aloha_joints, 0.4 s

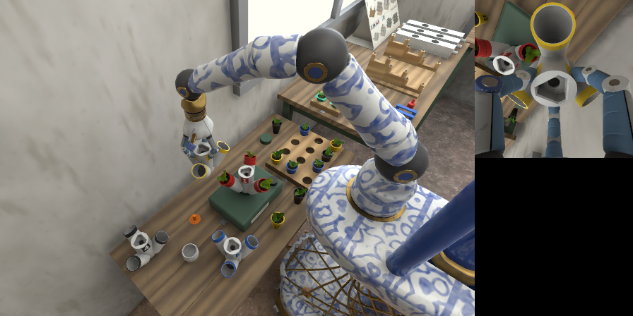R joints -31 38 -12 83 9 59 12, 549 210 333, 0 1 -100, 100 9 0, 48, tips 0 -32 146, 28 16 145, -27 16 146. Torso joints 575. Base. Camera 71 555 980, 44 -47 -77, -75 -66 -3
[-0.547, 0.666, -0.216, 1.452, 0.159, 1.034, 0.204, 0.34, 0.000, -0.032, 0.146, 0.028, 0.016, 0.145, -0.027, 0.016, 0.146, 0.575, 0.000, 0.000, 0.000]

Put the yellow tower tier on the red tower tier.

[-0.481, 0.541, -0.246, 1.632, 0.156, 0.984, 0.165, 0.23, 0.000, -0.007, 0.136, -0.003, -0.001, 0.128, 0.002, -0.003, 0.129, 0.575, 0.000, 0.000, 0.000]
